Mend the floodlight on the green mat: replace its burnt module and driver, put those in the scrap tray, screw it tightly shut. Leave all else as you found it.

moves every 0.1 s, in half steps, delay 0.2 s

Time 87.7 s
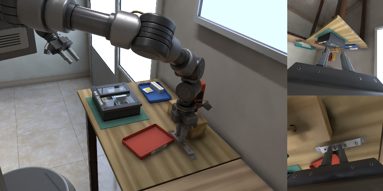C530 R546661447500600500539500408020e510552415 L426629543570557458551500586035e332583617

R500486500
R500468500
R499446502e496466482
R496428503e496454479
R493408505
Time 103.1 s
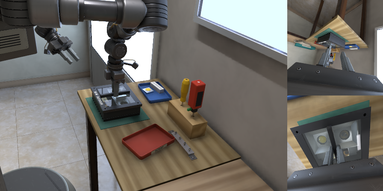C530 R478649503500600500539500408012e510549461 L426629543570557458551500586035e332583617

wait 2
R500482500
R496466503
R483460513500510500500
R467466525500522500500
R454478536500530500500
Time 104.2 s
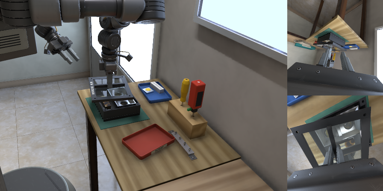C530 R468641511500600500517500401011e506545474 L426629543570557458551500586035e332583617

R443492544502538501500e466500564
R442492545500538500500e463496566
R442490545499538502500e458498566
R444490546499538502500e456484565
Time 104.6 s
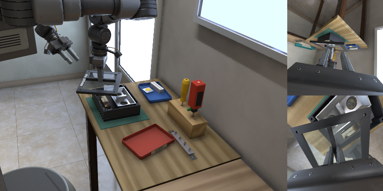C530 R457640520500600501490501401011e499545488 L426629543570557458551500586035e332583617

R445490545500536500500e454478566
R449490542501534498500e454484557
R454492536502532501500e464496544
R465494529502524501500
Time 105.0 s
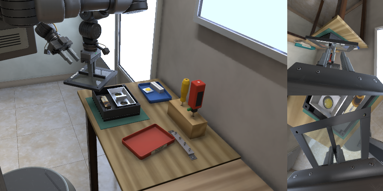C530 R446639530500600500464500407011e490543501 L426629543570557458551500586035e332583617

R476494518500516500500
R486496508500508500500
hold
hold
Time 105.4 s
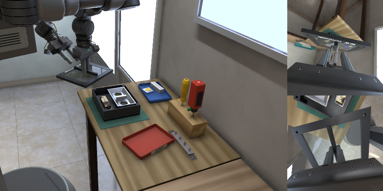C530 R439638535500600500449500414011e485543505 L426629543570557458551500586035e332583617

R500498500500500500500
hold
hold
L515512490
L529524482499500502500
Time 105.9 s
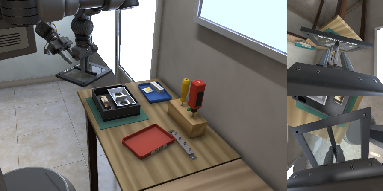C530 R439638535500600500449500414011e485543505 L426629543570557458551500586035e332583617

L532528479
L528522483
L521518487500498500500
L515514490
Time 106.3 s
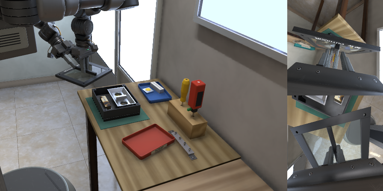C530 R439638535500600500449500414011e485543505 L432634539570558458552501586035e338588614

hold
hold
L501500498
L501500498500500500464
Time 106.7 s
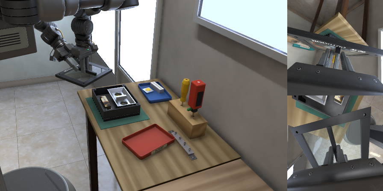C530 R439638535500600500449500414011e485543505 L434636538570558458551500586035e340590613

hold
hold
hold
hold
hold
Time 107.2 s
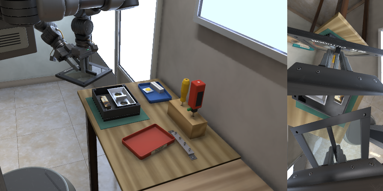C530 R439638535500600500449500414011e485543505 L434636538570558458551501586014e340590613

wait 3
R500498500500502500521
hold
hold
R501500498 L500496500
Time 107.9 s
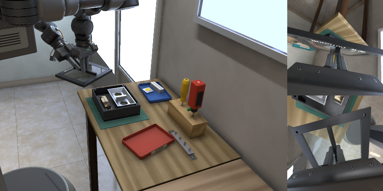C530 R439638535499600500449500414015e485543505 L434636538570558458551501586011e340590613

hold
hold
hold
R500490500
R500480500
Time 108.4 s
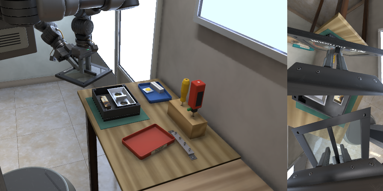C530 R439638535500600500448500414032e485543505 L434636538570558458551501586011e340590613

R500472500
R502472497500498500500
R515470490500490500500e506458490
R530468480500482500500e518444476
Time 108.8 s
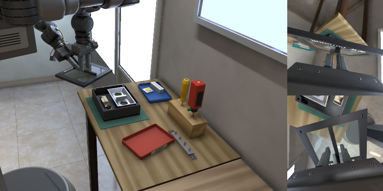C530 R439632535500600500449500414032e486540505 L434636538570558458551501586011e340590613

R545478468500472500500e532456460
R557492461500466500490e540476449
R563504457500464500500
R564506460500464500500
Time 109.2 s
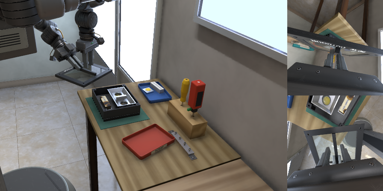C530 R449629528500600501468500405032e491531498 L434636538570558458551500586011e340590613

R561508461498464499500
R561508461498464499500
R560508458500464500500
R562510459500462500500
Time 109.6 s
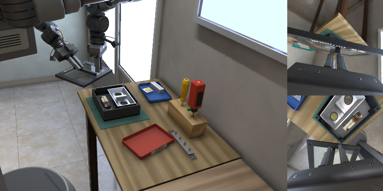C530 R460630521500600500490500401022e500531486 L434636538570558458551500586011e341590613

R562512459500462500500
R562514459500462500500e523500442
R561522461501464498500
R558532462501466498500
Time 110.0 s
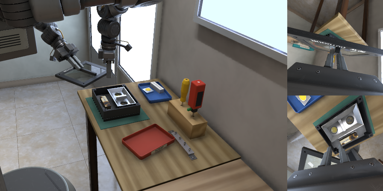C530 R473633513499600500516500401022e506532472 L434636538570558458551501586011e341590613

R549548466500470500500
R537560475500478500500
R522556485500486500500
R510542494
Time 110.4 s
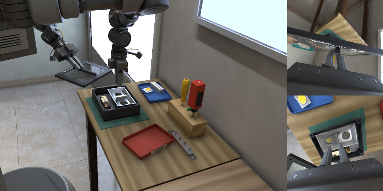C530 R484644506499600500538500407022e510538463 L434636538570558458551500586011e341590613

R501522498
hold
hold
hold
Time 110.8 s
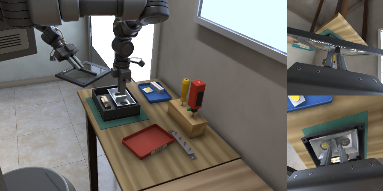C530 R484648506500600500539500408022e510542463 L434636538570558458551500586011e341590613

hold
R499516502
R499532502499498497500
R497538501e498540503
R499528502e499536497
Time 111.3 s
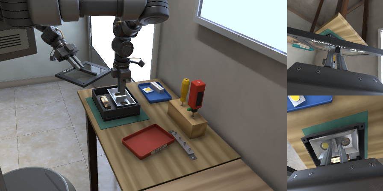C530 R484650506500600500539500408022e510544464 L434636538570558458551500586011e341590613

R500516500
hold
hold
R498498499500500500487
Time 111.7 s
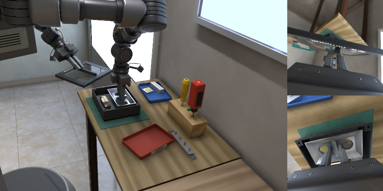C530 R484655506501600500540500408022e509549464 L434636538570558458551501586011e341590613

hold
hold
hold
hold
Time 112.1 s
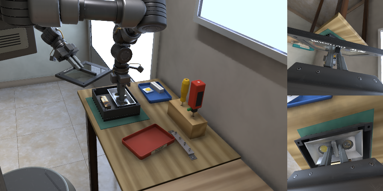C530 R484655506501600500540500408011e509549464 L434636538570558458551500586011e341590613

hold
R500488500
R500476500
R500468500
R500466496500502500500
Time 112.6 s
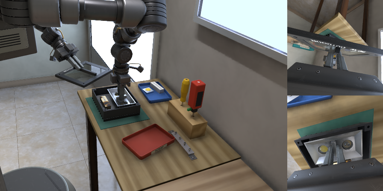C530 R484653506501600500540500408011e510548463 L434636538570558458551501586011e341590613

R511472476500512500500
R524480449500522500500
R535492426500532500500
R538502411500536500500
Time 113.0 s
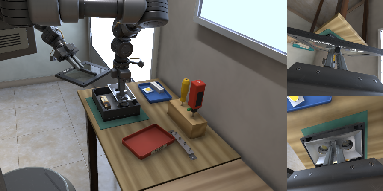C530 R486647503501600500535499406011e511544457 L434636538570558458551501586011e340590613

R540506408500538500500e511498396
R540506408500540500500e502498398
R539504410500540500500e497498395
R540506408500540500500e489510388
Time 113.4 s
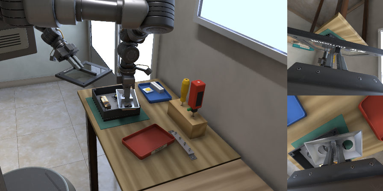C530 R494648485501600500510500400011e513544436 L434636538570558458551500586011e341590613

R543506407500540500500e482516384
R542506404500540500500
R543504407498540499500
R542504409498540499500
